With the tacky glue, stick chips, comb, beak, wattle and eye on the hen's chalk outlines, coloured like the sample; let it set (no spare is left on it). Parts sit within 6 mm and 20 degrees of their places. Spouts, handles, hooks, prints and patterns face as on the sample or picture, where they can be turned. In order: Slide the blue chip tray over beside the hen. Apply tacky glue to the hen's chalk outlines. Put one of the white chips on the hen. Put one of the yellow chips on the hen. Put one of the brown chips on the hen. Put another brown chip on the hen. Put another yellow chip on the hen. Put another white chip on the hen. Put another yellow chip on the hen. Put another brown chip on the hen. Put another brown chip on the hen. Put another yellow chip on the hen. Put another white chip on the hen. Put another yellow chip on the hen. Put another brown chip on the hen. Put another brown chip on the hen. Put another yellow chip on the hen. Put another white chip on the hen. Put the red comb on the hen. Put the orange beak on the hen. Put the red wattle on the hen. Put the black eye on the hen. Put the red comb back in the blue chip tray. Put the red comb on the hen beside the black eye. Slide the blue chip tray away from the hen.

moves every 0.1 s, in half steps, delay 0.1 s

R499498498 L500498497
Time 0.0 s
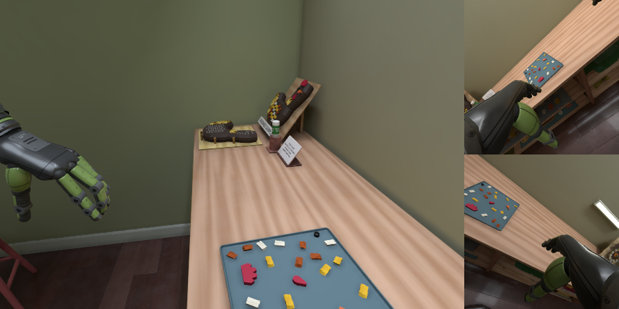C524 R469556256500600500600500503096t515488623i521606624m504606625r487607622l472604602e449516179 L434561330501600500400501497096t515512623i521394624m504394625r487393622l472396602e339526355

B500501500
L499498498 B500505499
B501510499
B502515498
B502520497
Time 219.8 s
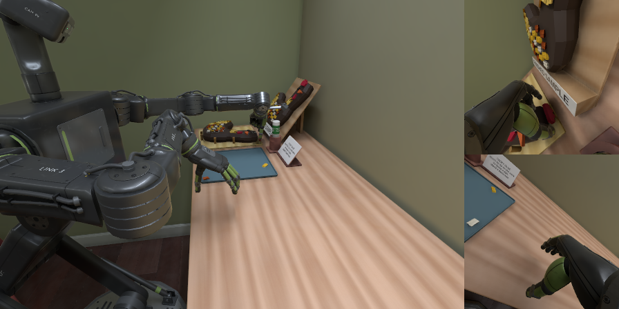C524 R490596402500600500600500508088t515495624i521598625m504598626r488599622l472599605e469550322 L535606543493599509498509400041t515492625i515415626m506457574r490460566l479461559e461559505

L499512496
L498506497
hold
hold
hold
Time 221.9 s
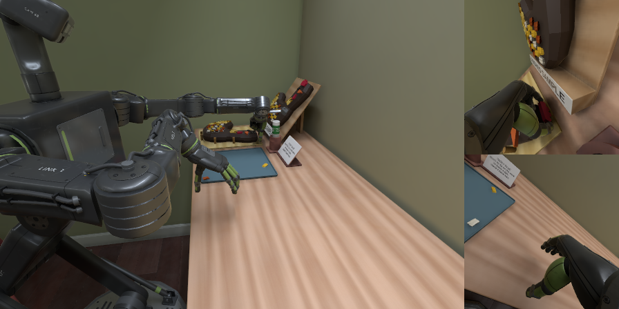C524 R490596402500600500600500508088t515495624i521598625m504598626r488599622l472599605e469551322 L535609542493599509498509400030t515485624i515424625m506456574r490460566l478461559e461560504

L498482497i501509499m500500497r500500497l501499497
L499472498t501490499m500500497r500500497l501500497
L499466498m500500497r500500497
L499456498m500500497r500500497l500500498
L497444500t500491499m500500497r500500497l500500498
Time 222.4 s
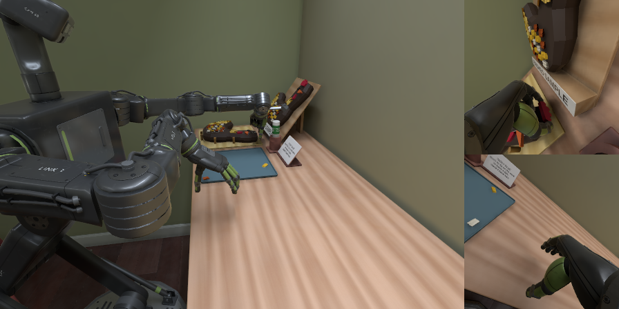C524 R490596402500600500600500508088t515495624i521598625m504598626r488599622l472599605e469551322 L535603542493599509498509400029t515484624i515425625m506456569r491460561l479461555e461558505

L493446487499502496500e488476514
L485462469499508491500m500500497r500499498l500499498
L475480451498516484500
L468494435495522479500
L462498424494526477500m500499498r499499499l500499499
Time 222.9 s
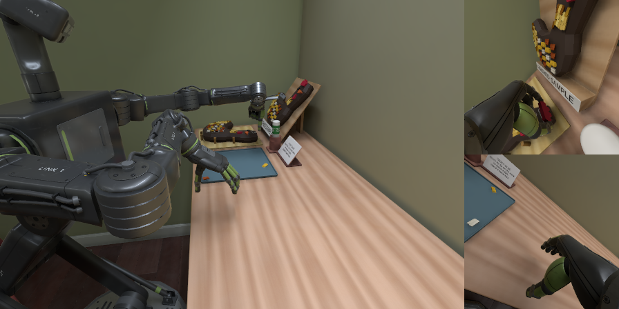C524 R491596402500600500600500508088t515495624i521598625m504598626r488599622l472599605e469550322 L532593535503600509490509401029t515484624i515425625m506456565r491459558l479460552e450555514

L461502415493528476500
L460510413491528474500
L462520416489528474500r500499499l500499499
L464530420487528475500
L465540424486526478500
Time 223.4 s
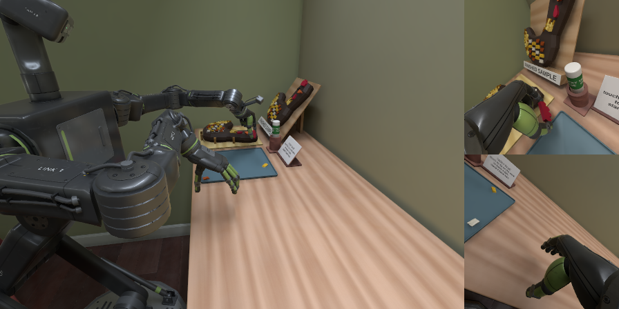C524 R490596402500600500600500508088t515495624i521598625m504598626r488599622l472599605e469551322 L524596513528596499467509406029t515484624i515425625m506455563r490458557l478458551e432554524

L468542432489522481500
L474536443490518485500
L480526455492516489500
L486516471494510492500
L491508484497506495500
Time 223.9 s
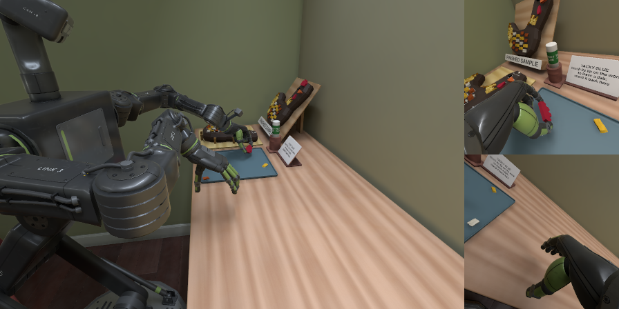C524 R490596402500600500600500508088t515495624i521598625m504598626r488599622l472599605e469551322 L518606497541590485452507412029t515484624i515425625m506455563r490458556l478458551e425553526

hold
hold
hold
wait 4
L497504502493500490500
L494512502483502480500
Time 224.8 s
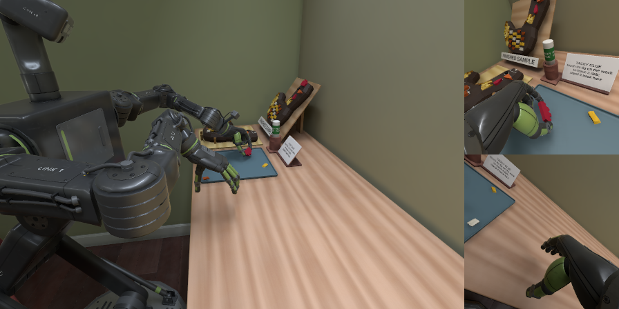C524 R490596402500600500600500508088t515495624i521598625m504598626r488599622l472599605e469551322 L518607496543589483451507413029t515484624i515425625m506455563r490458556l478458551e424552527

L491518501479502474500
L491520501476502473500
L488518501483504483500
L490512503491504494500
L491508501494502499500t501490499i500509499r500499499
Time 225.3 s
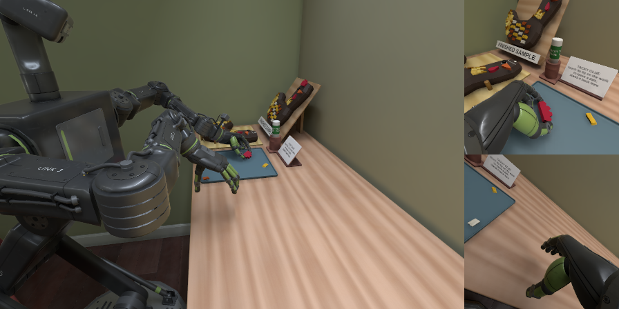C524 R490596402500600500600500508088t515495624i521598625m504598626r488599622l472599605e469551322 L516612496558575468450502414025t515482624i515428625m506455563r490458556l478458551e417549528

L494506502496500501500t501496500i500503500
L496504501t499503500i500497500r500499500
L496504501t499507501i500493501r500501501
Lt498510501i499491501
Lt498510501i499489501
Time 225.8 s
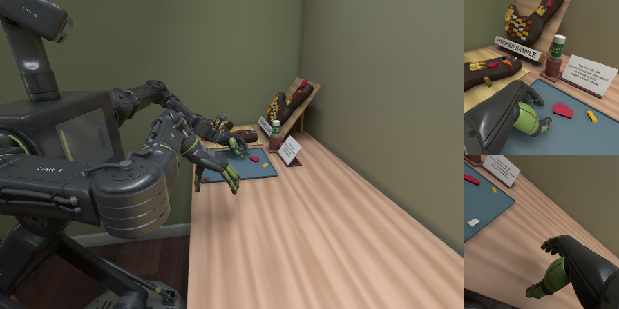C524 R490596402500600500600500508088t515495624i521598625m504598626r488599622l472599605e469551322 L516612497558574466449500414020t517478624i517432624m506455563r490458556l478458551e416548528

Lt498513500i499483501m500501505r500501502l500502503
Lt497513499i498483500m500502507r500501506
Lt497511499i498484500m500502508l501502506
Lt497508499i498488499m500500506l500500504
Li498492499m500499504r500500502l500500502
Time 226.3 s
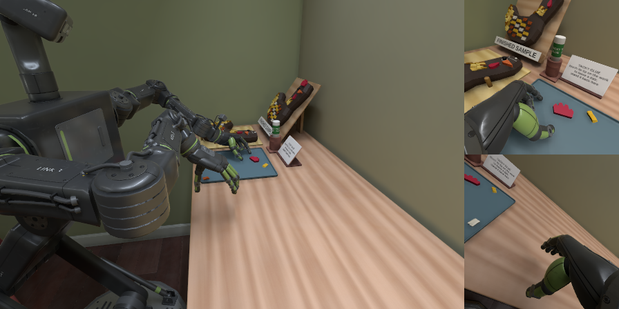C524 R490596402500600500600500508088t515495624i521598625m504598626r488599622l472599605e469551322 L515612497558574466449500414043t516494624i516414625m506457571r490459562l478460555e416548528

Lt499497501i499502500m500499503r500500504l500501503
Lt500490501i500511501m500500499r500500502l501501501
L499502498t500487500i500513500m500500497r500500497l501500498
L499492498t499489500i500512500r500500497l501499497
L500478497502502503500t499493499i500509499m500500497r500500497
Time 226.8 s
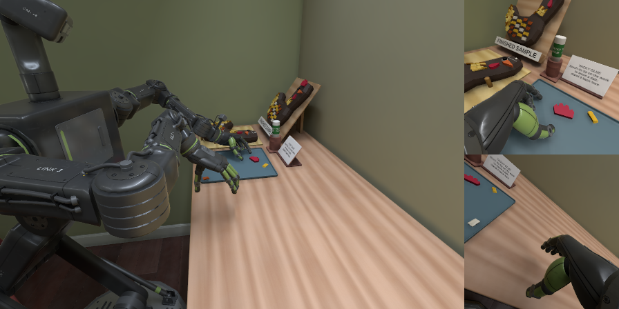C524 R490596402500600500600500508088t515495624i521598625m504598626r488599622l472599605e469551322 L515612497558574466449500414033t516486624i516419625m506456571r490460563l479461556e416548528

L504466499512512516500t499505500i499495500m500500503r500500504l500500503
L504462499521524529500m500500504
L507460500530532538500
L509460496536536540500
L507464493537536538500l500501501
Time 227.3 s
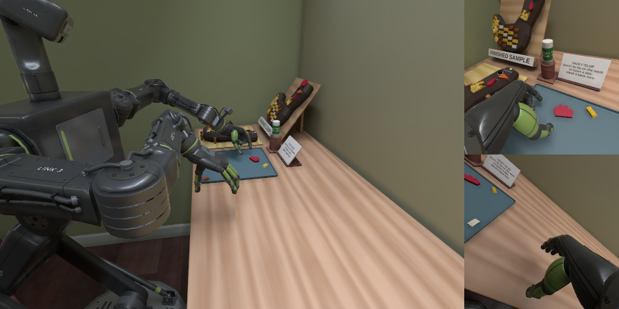C524 R490596402500600500600500508088t515495624i521598625m504598626r488599622l472599605e469551322 L516605497537588470437500422037t515489624i515417625m506456574r490460566l479460559e417547528

L505472494531530529500
L502480496522522521500
L499486498515514511500
L499490498508506504500
hold
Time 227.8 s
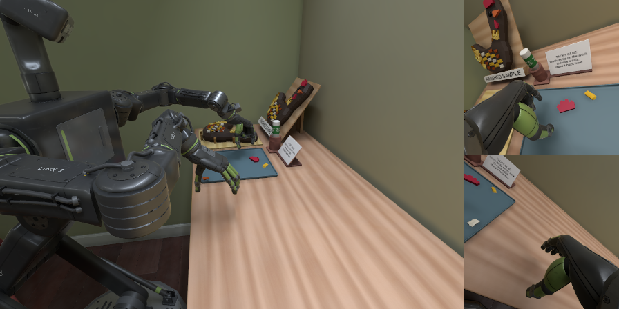C524 R491596402500600500600500508088t515495624i521598625m504598626r488599622l472599605e469550322 L516599497508599488420500441038t515490624i515417625m506456574r490460566l479461560e426552526

hold
hold
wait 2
L498500497
hold
hold
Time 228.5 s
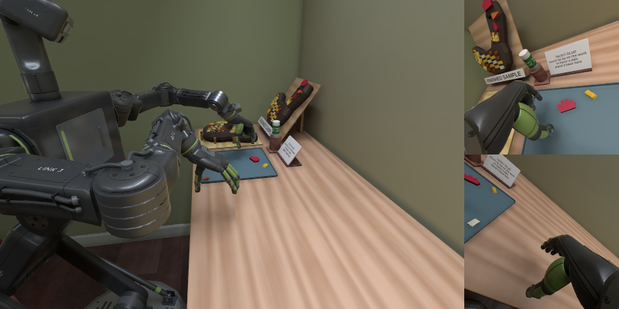C524 R490596402500600500600500508088t515495624i521598625m504598626r488599622l472599605e469551322 L516599497508599488420500441038t515490624i515417625m506456574r490460566l479461560e426552526

hold
Lt500501500i500499500
Lt500505501i500494501
Lt500511501i500489501
Lt500514500i500482499
Lt500516499
hold
Lt500508499i500495499
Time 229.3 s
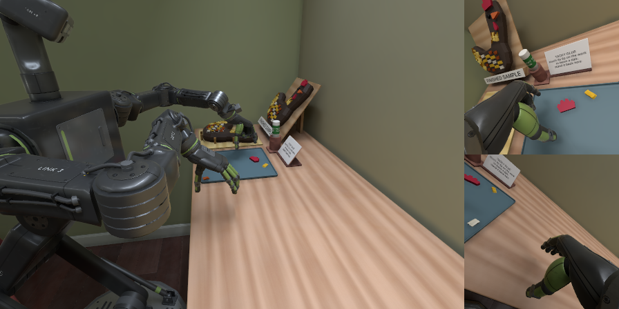C524 R490596402500600500600500508088t515495624i521598625m504598626r488599622l472599605e469551322 L516599497508599488420500441062t515504625i515399625m506456574r490460566l479461560e426552526

hold
hold
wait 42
Lt500498501i500501501
L505498494502504503500t500485501i500512501
L514502485504508509500t500484500e529510492
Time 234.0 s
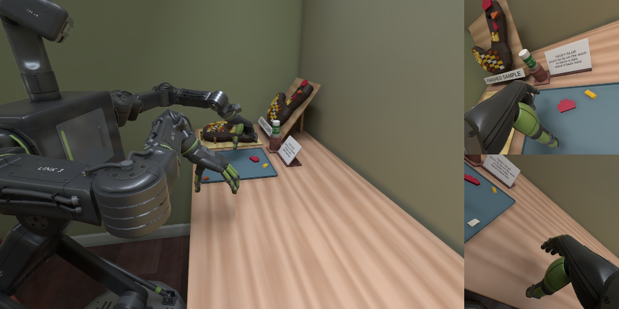C524 R490596402500600500600500508088t515495624i521598625m504598626r488599622l472599605e469551322 L517599496507599489419499441065t515508624i515400625m506456574r490460566l479461560e427553526

L527506476506514518500i500513495e553514482
L536508467508520521500t500493494i500512488e565524473
L529506472507516517500t501490488i501513483e557518474
L516504481504510512500t501489484i501510487e534510483
Lt501490487i501508493
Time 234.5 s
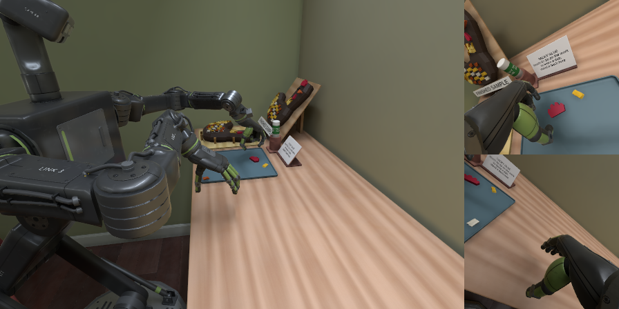C524 R491596402500600500600500508088t515495624i521598625m504598626r488599622l472599605e469551322 L524602490490599494413488452033t516487613i516423609m506456574r490460566l479461560e440557520

L498496497501502502500t500495493i501503498
Lt500497498i501503500
Li500501500
L499498498t500497500
Lt500496499i500504499m500500499r500500499
Lt500498500i500501500m499500500r499500500
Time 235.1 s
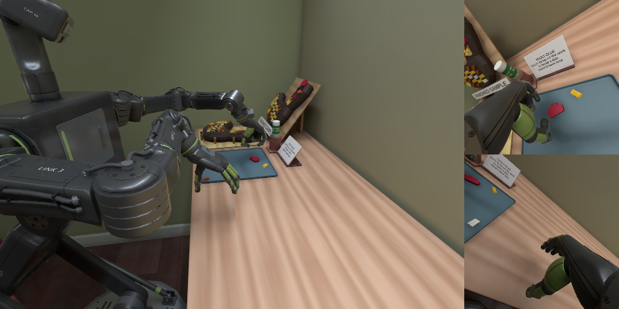C524 R491596402500600500600500508088t515495624i521598625m504598626r488599622l472599605e469551322 L523602490489599494413487453024t516480607i517427607m506456574r490460566l479461560e441557520

Lt500498499i500503499m500500499r500500499l500500499
Lt500500501i500498501m500500501r500500501l501500500
hold
Ll500500501
L499500498
L499514496
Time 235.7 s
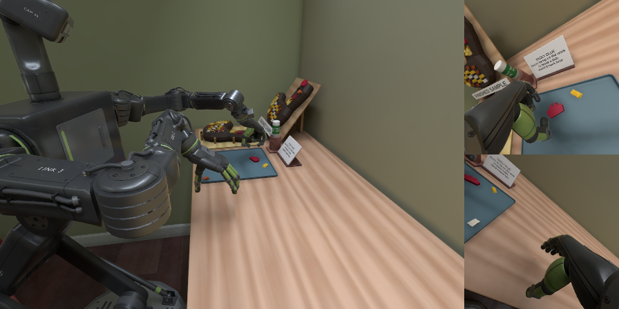C524 R490596402500600500600500508088t515495624i521598625m504598626r488599622l472599605e469551322 L524602490489599494413488453022t516478607i517427608m506456575r490460566l479461560e441557520

L501530492
L502544489
L501550487502498499500
L499544491
L499532496499500498500
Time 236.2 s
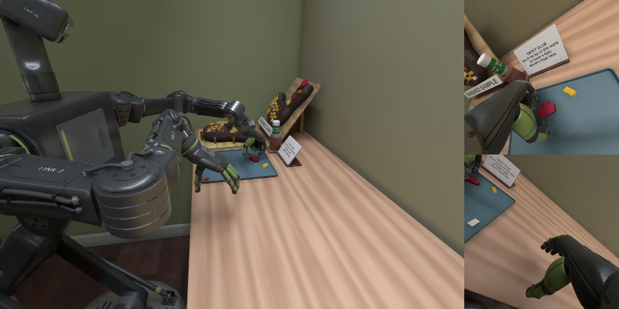C524 R491596402500600500600500508088t515495624i521598625m504598626r488599622l472599605e469551322 L524614488489599495413488452022t516478607i517427608m506456575r490460566l478461560e442561518

L499518498
L497510500
L496508498t500500499
hold
hold
L496500498i499499502
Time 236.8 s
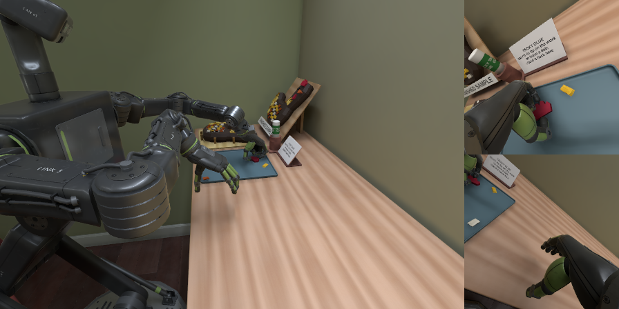C524 R490596402500600500600500508088t515495624i521598625m504598626r488599622l472599605e469551322 L525616488491599494413489452021t516478606i517429606m506456575r490460566l478461560e442561519

L495494496t501495501i500503502
Lt501495500i500504501
L496496498i501505500
Li500505500
Lt500499500i501505500
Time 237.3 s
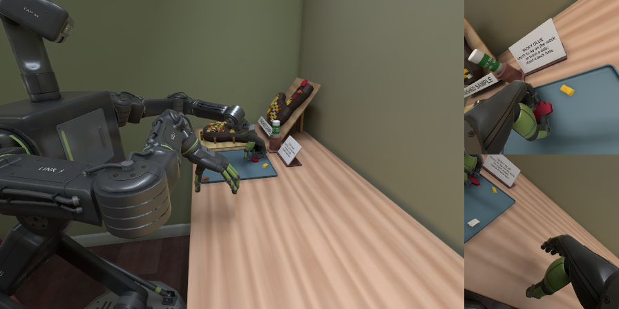C524 R490596402500600500600500508088t515495624i521598625m504598626r488599622l472599605e469551322 L524616488490599494413488453015t517474606i517433608m506456575r490460566l478461560e442561518

Lt499502500i500501500
Lt500499499i501502498m500500498r500500498l501499498
Lt500498499i500502498m500500497r500500497
L499494498t501496499i501504498m500500497l501500497
L498482501m500500497r500500497l500500497
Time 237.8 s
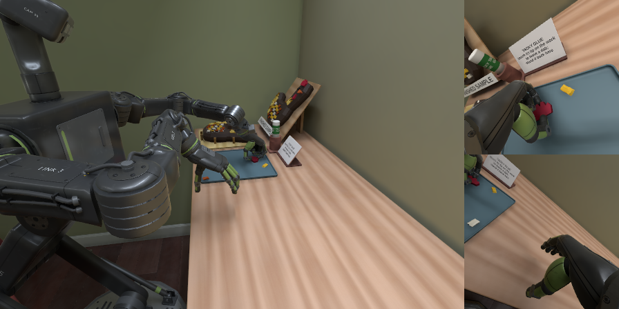C524 R490596402500600500600500508088t515495624i521598625m504598626r488599622l472599605e469551322 L524616488490599494413488453014t517474606i518434607m506456572r490460564l479460558e442561518

L499470508500502500500t500497499m500500497r500500497
L500464537500506500500m500500497r500500497l500500498
L499462570500512500500m500500497r500500497l500499498
L494458595500516500500
L492458609500520500500t500497498m500500497r500499498l500499498
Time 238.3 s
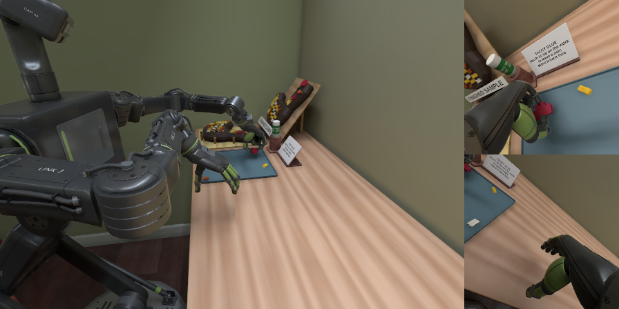C524 R490596402500600500600500508088t515495624i521598625m504598626r488599622l472599605e469551322 L524606502489599495409488460014t517474607i518434607m506456568r490460560l479460554e436556522

L492460616500522500500
L496464618501520502500
L509472612503518500500i500505499m500499498r499499499l500499499
L522480602502518499500
L528488583500516500500
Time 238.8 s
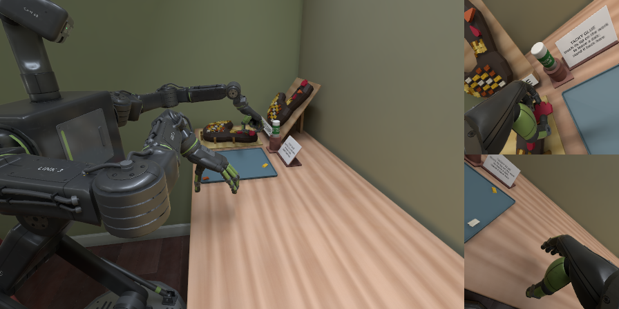C524 R490596402500600500600500508088t515495624i521598625m504598626r488599622l472599605e469551322 L526598533489599497403488477014t517474607i517434608m506455564r490458558l478459552e433554524

L525496563501512502500
L519502540503508500500
L511504522e523500488
L503500508e511498495
L498498501e503500498
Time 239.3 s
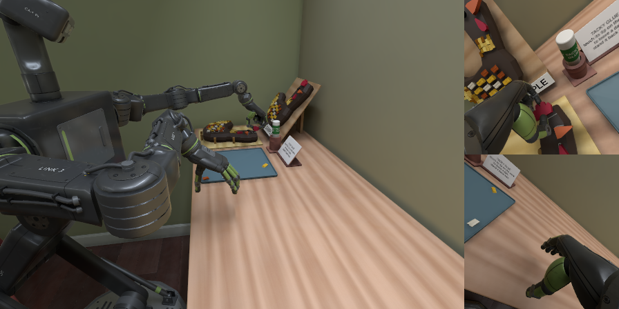C524 R491596402500600500600500508088t515495624i521598625m504598626r488599622l472599605e469551322 L531599544488599498402488483015t517474607i517434608m506455564r490458558l478458552e441555520

Le502500499
hold
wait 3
L496496498
L496494498
hold
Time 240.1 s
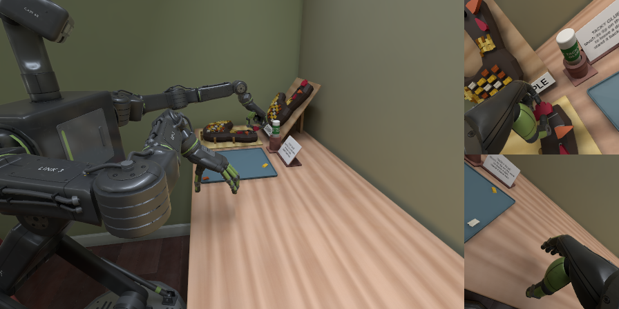C524 R490596402500600500600500508088t515495624i521598625m504598626r488599622l472599605e469551322 L530599544488599498402488483015t517474607i517434608m506455564r490458558l478458552e441555520

hold
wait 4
L494504492
L492512489
L493512490
L495510493
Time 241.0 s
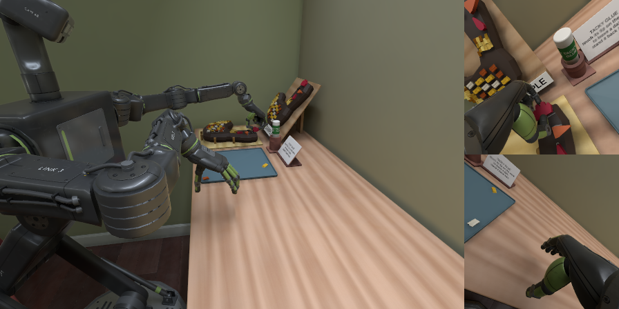C524 R490596402500600500600500508088t515495624i521598625m504598626r488599622l472599605e469551322 L530601543488599498402488483015t517474607i517434608m506455564r490458558l478458552e439555521

L498508497
L497504500
L498500497
hold
hold
hold
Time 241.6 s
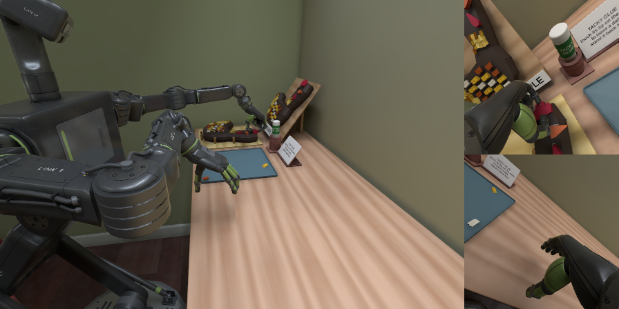C524 R490596402500600500600500508088t515495624i521598625m504598626r488599622l472599605e469551322 L530603542488599498402488483015t517474607i517434608m506455564r490458558l478458552e439556521

hold
Lt500498499i501504499
Lt500499500i500501500
Lt500501500i500499500
Lt500504501i500497500
hold
Lt500502500
L496492498i500499500m500501504r500500502l500501502
L496480498t500499499m500501507l501502505
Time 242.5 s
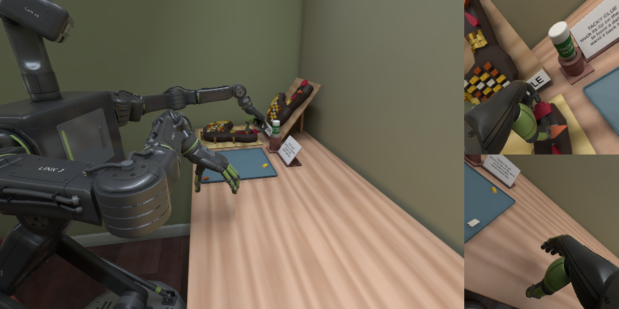C524 R491596402500600500600500508088t515495624i521598625m504598626r488599622l472599605e469551322 L530603542488599498402488483019t517477607i517431608m506456565r490458558l478459553e439556521

L497468500m500501507r501503504
L496456501m500500506r500503504l500500503
L487448507t499505500i499494499r500502503l500500502
L465446523500500497500t498512507i498484510r500500502l500500502
L440446540501502494500t498516514i498484513m500500501
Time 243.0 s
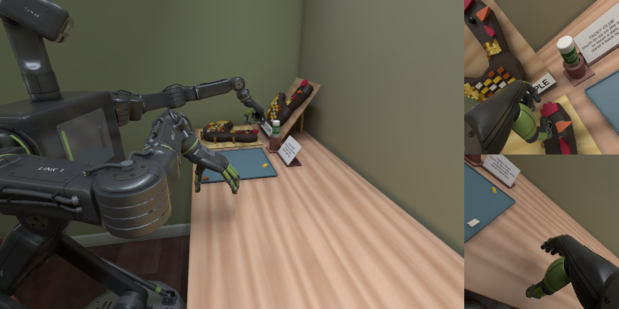C524 R491596402500600500600500508088t515495624i521598625m504598626r488599622l472599605e469551322 L526592545489599498402489483026t516481608i516424610m506456573r490461563l478460558e436553522

L422444553501502492500t499512512m500500501r500499502
L416442558500502490500t499506506
L421444554500502493500t498501501i500499501l500501501
L429448549500502493500t499501500
L443456541500500493500t501501500r500500501
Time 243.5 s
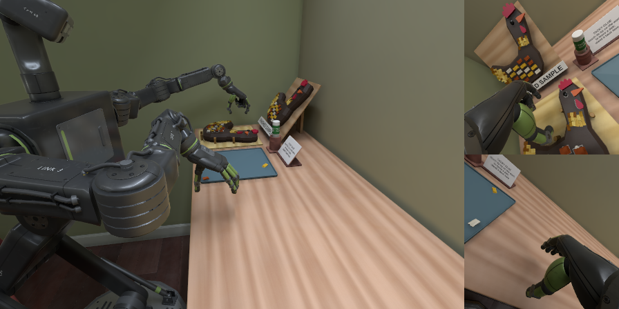C524 R490596402500600500600500508088t515495624i521598625m504598626r488599622l472599605e469551322 L506578560497600500401497485043t514493620i515413621m506456574r490460565l478461560e417546528

L453466534501500494500
L468476521l501500500
L481484511
L490492503
hold
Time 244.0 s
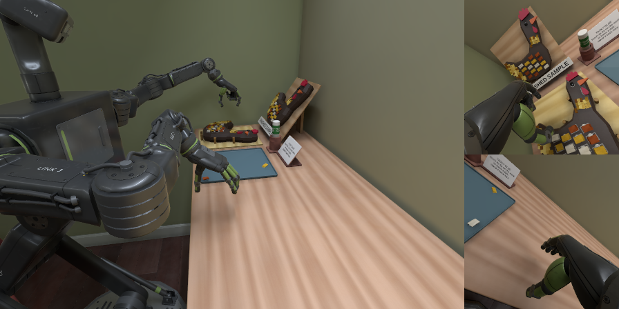C524 R490596402500600500600500508088t515495624i521598625m504598626r488599622l472599605e469551322 L498572565500600500401500485045t515494620i515412621m506456574r490460566l479461560e412544528

hold
hold
hold
L499496498
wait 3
Rm500499499
Rt500498500i498502500m500484497r500492500l501498501
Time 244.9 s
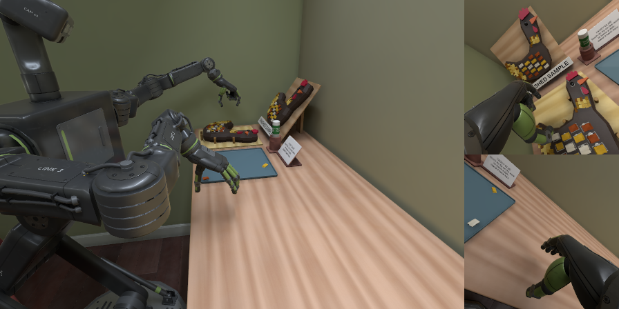C524 R490596402500600500600500508088t515495624i521598625m504598626r488599622l472599605e469551322 L498572565500600500401500485045t515494620i515412621m506456574r490460566l479461560e412544528

Rt500495499i496505499m500462485r500465493l502479505
Rt500494499i495506499m501451462r502446470l506452495
Rt500495499i496505499m502464456r503452453l507442469
Rm502483469r502476453l504463452
Rm501496488r501495472
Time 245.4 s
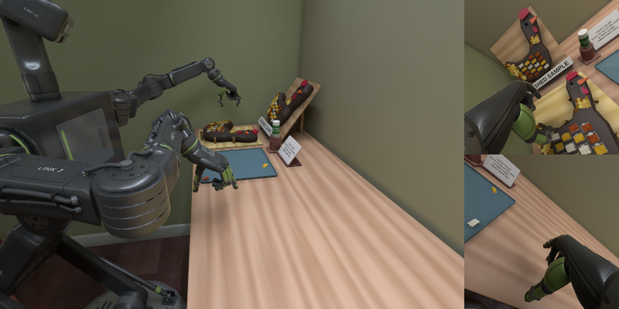C524 R490596402500600500600500508072t515489623i516606624m505546584r490541585l478542590e469551322 L498572565500600500401500485045t515494620i515412621m506456574r490460566l479461560e412544528

Rm500498493l500501484
Rl500501496
Rm500500496l500501497
Rl501500498
Rl501500498
hold
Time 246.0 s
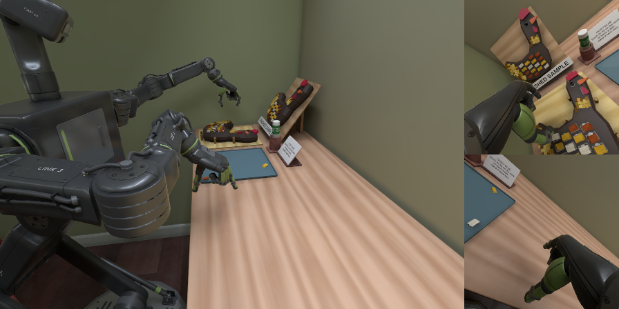C524 R490596402500600500600500508071t515488623i515604624m506544574r490540566l479539560e469551322 L498572565500600500401500485045t515494620i515412621m506456574r490460566l479461560e412544528

hold
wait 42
R505500514t500515501i500489501
R513502532504500499500t500516501i500488501
R526504560508498501500t500514501i500487501
R536506585510498500500t500503500i500494500
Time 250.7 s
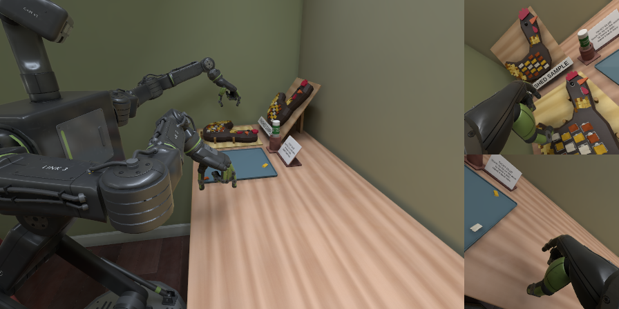C524 R493597407500600502600500508052t515502624i515593626m506544574r490540566l479539560e470551325 L498572565500600500401500485045t515494620i515412621m506456574r490460566l479461560e412544528

R543508602513498501500t500509500i500491500m500500499r500500499l500500499e507512586
R545510608514496500500t500504500i500497500m500500501r500501500l501500500e503510589
R546510609514496500500t500502500r500501500l501500500e496510591
R547510607514498500500t501513499i501487499m500500499r500500499l500500499
R543510597514498500500t500499500i500501500m500500499r500499500l499500500
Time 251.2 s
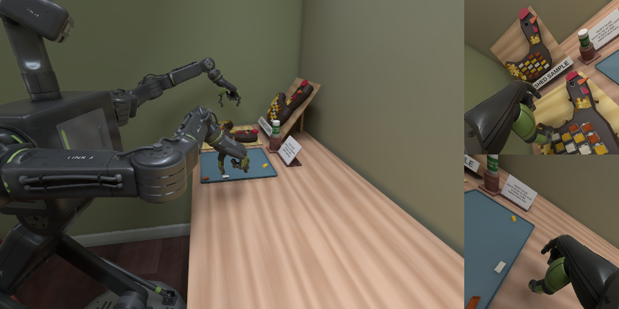C524 R507600439498599514599501511039t515510625i515584626m506544574r490541566l479539559e470555352 L498572565500600500401500485045t515494620i515412621m506456574r490460566l479461560e412544528

R535514583512498499500t500508500i500492500m500500498r500500499l500500499
R522532551509498499500t499494500i499507500m500500501r500500501l500500501
R508548521t500496500
R502548503
R498536501i500502500
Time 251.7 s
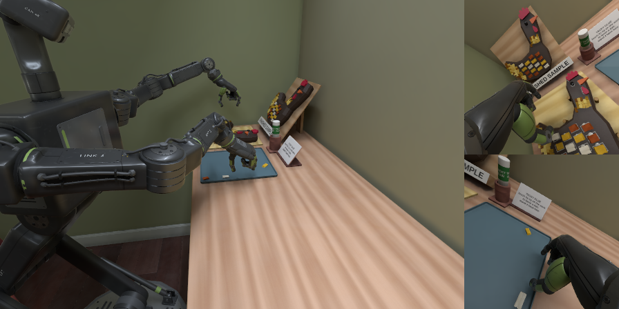C524 R512610452497598520599500513040t515509625i515585626m506544574r490540566l478539560e466562364 L498572565499600500401500485045t515494620i515412621m506456574r490460566l479461560e412544529

R499524498e496508508
R497512500
R498504497
hold
hold
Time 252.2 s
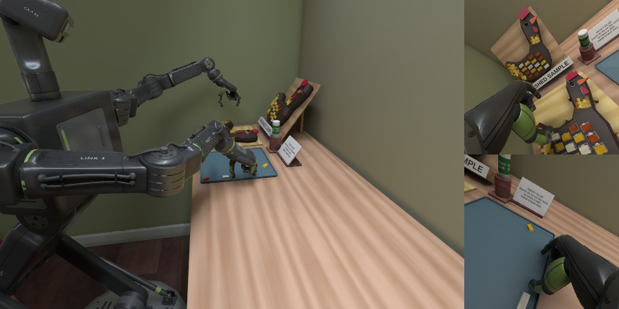C524 R512613452498598521599500513041t515509625i515586626m506544574r490540566l478539560e466563364 L498572565500600500401500485045t515494620i515412621m506456574r490460566l479461560e412544529

hold
R498498494
R500494486i500499500
R502494464
R505496442
R510498424497500500500
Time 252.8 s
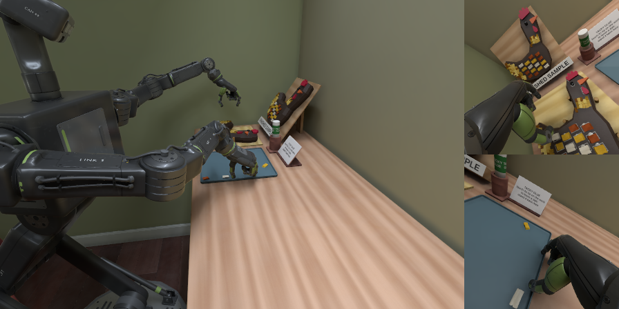C524 R513613445498598520599500512041t516508625i515585626m506544574r490540566l478539560e468563357 L498572566500600500401500485045t515494620i515412621m506456574r490460566l479461560e412544529

R510498414496500501500e511494430
R509496410496500501500e509490427
R511496409494500499500e504496426
R511498409e500496428
R511498409497500500500e495494425
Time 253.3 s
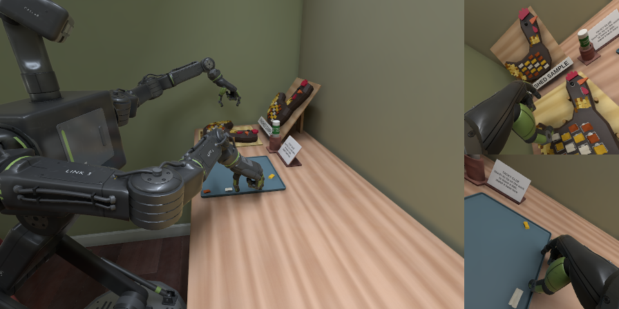C524 R517612421498599517599500512041t516508625i515585626m506544574r490540566l478539560e470562335 L498572565499600500401499485045t515494620i515412621m506456574r490460566l479461560e412544528

R512498410496500501500e491494430
R515498411e488494432
R517498411497498500500e487492438
R519498410494498499500
R519498413
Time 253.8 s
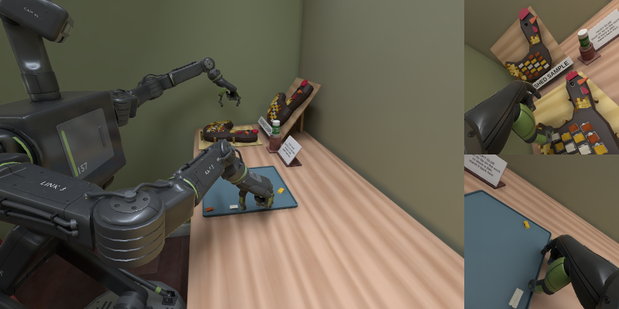C524 R521613399499599513599500513041t516508625i515585626m506544574r490540566l478539560e467561319 L498572565500600500401500485045t515494620i515412621m506456574r490460566l479461560e412544529

R519498413497498500500
R517498411497498500500
R519498410496498501500e478490452
R522498410496498501500e476486453
R522496410496498498500e477486457
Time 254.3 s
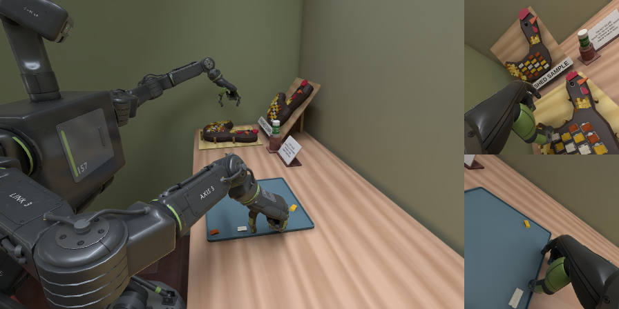C524 R527612372498600509599500515041t515508625i515585626m506544574r490540566l478539560e459559300 L498572565500600500401500485045t515494620i515412621m506456574r490460566l479461560e412544528

R520498412496498498500i500501500
R520498412497498500500
R521498413497498500500
R521498413496498498500
R521498413496498498500t500503500i500497500
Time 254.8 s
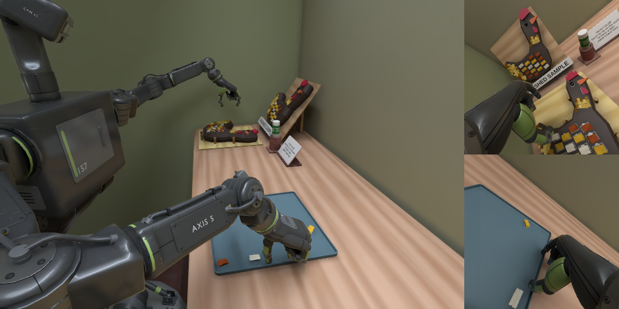C524 R533612348499600506599500517041t515508625i515585626m506544574r490540566l478539560e452557290 L498572565500600500401500485045t515494620i515412621m506456574r490460566l479461560e412544528

R523496412497498500500t500507500i500493500m500500497r500500497l501500498
R523496412497498500500t500509500i500490500e484488482
R523498412496498498500t500506500i500494500m500500497r500500497l501500497
R523498412496498498500t499501500i500500499m500500497r500500497l501500497
R521500413496500501500t499497500i500504500m500500497r500500497
